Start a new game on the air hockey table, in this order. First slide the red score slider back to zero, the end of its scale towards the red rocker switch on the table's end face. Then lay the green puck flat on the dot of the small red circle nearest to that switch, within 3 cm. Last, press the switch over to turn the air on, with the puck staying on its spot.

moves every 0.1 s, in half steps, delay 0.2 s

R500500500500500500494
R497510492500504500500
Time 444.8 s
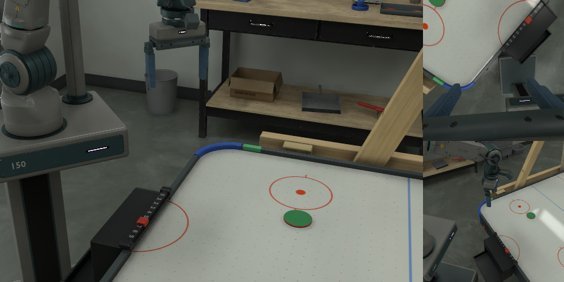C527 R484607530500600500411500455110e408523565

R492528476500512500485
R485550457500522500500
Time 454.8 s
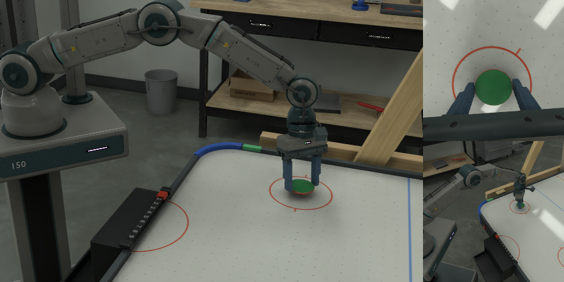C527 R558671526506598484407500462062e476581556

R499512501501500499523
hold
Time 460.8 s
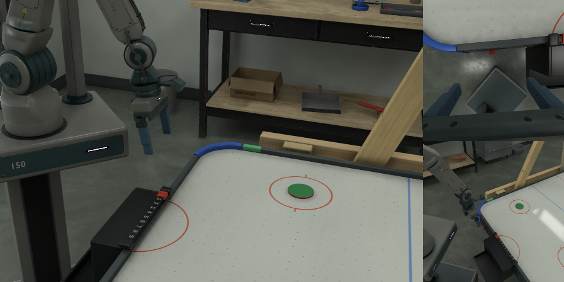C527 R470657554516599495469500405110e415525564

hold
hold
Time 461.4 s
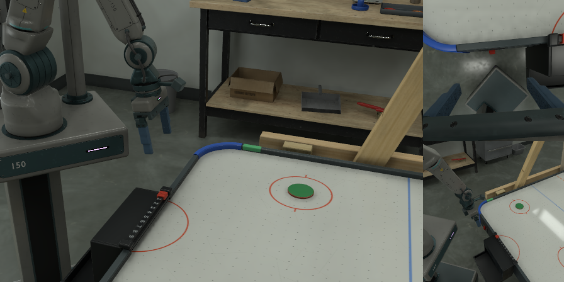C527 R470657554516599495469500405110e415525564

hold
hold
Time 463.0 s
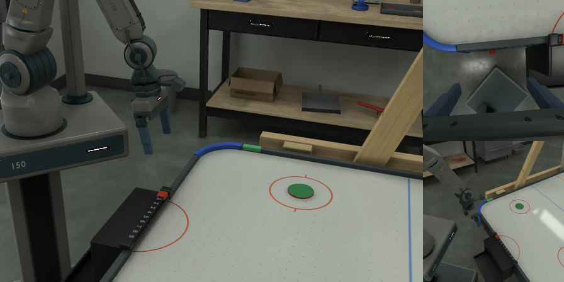C527 R470657554516599495469500405110e415525564

hold
hold
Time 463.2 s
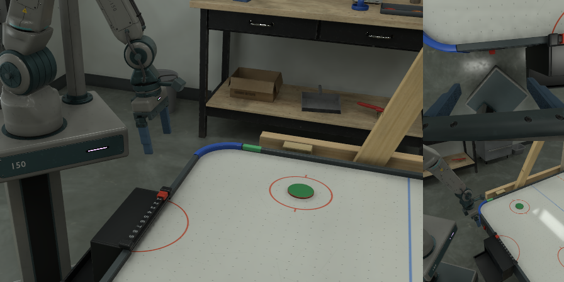C527 R470657554516599495469500405110e415525564

hold
hold
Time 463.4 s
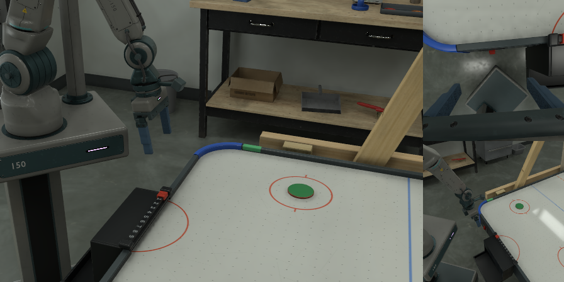C527 R470657554516599495469500405110e415525564

hold
hold
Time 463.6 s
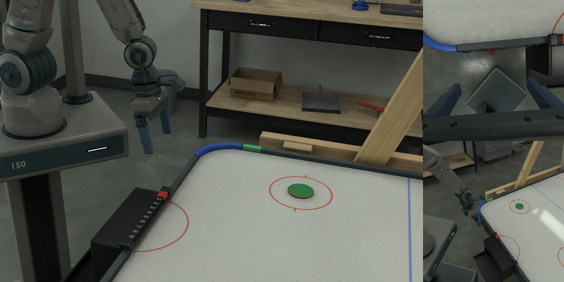C527 R470657554516599495469500405110e415525564

hold
hold
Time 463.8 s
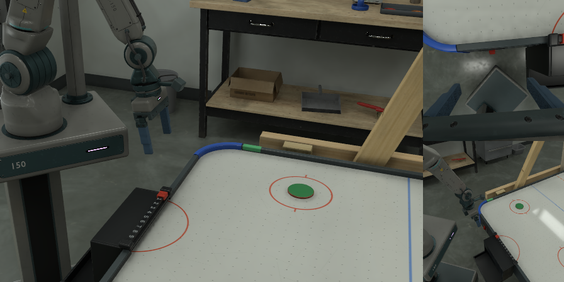C527 R470657554516599495469500405110e415525564

hold
hold
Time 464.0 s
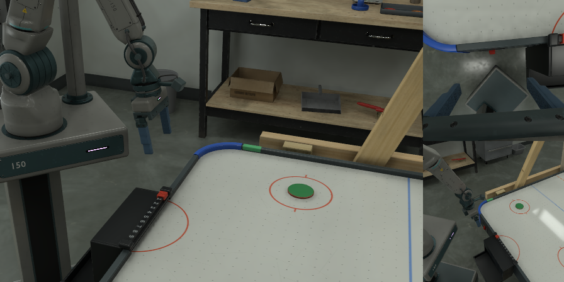C527 R470657554516599495469500405110e415525564

hold
hold
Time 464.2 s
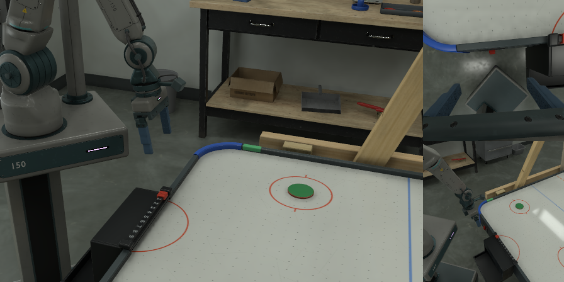C527 R470657554516599495469500405110e415525564

hold
hold
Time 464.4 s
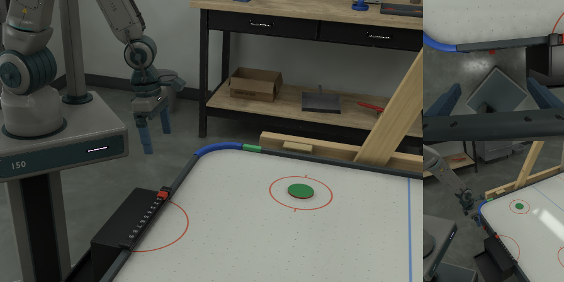C527 R470657554516599495469500405110e415525564

hold
hold
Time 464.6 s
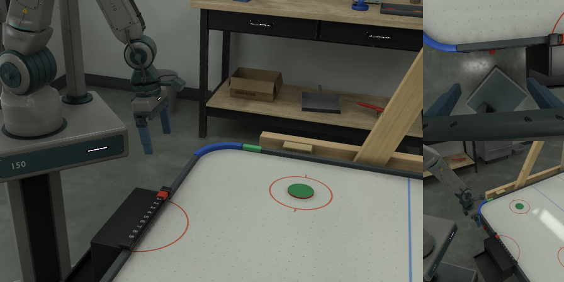C527 R470657554516599495469500405110e415525564

hold
hold
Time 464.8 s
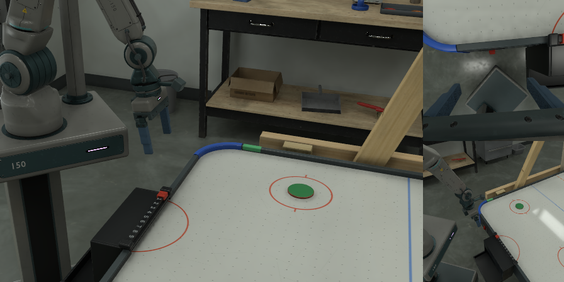C527 R470657554516599495469500405110e415525564

hold
hold
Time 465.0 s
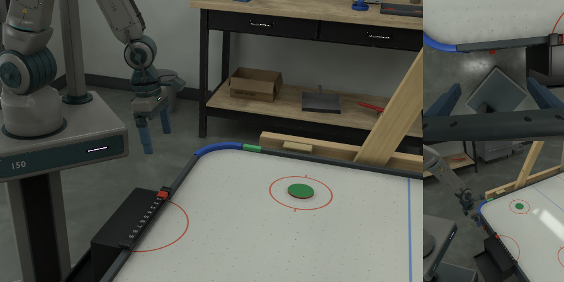C527 R470657554516599495469500405110e415525564

hold
hold
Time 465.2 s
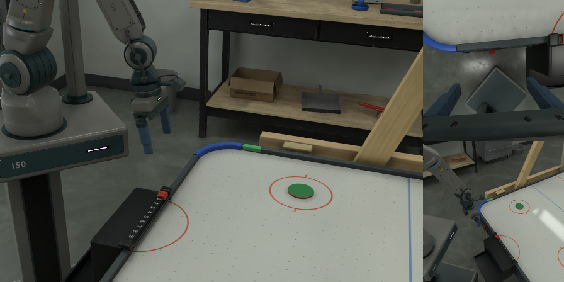C527 R470657554516599495469500405110e415525564

hold
hold
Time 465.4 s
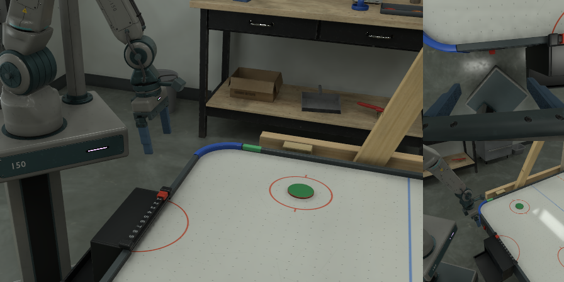C527 R470657554516599495469500405110e415525564

hold
hold
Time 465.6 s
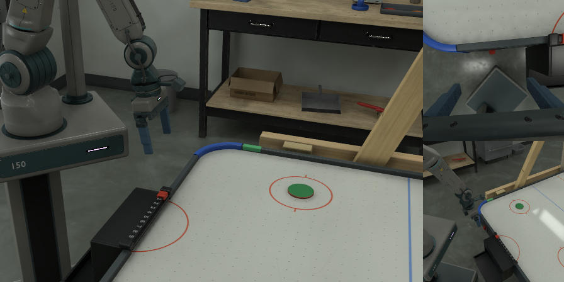C527 R470657554516599495469500405110e415525564

hold
hold
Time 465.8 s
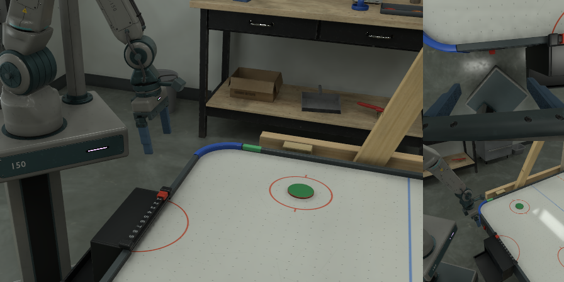C527 R470657554516599495469500405110e415525564

done
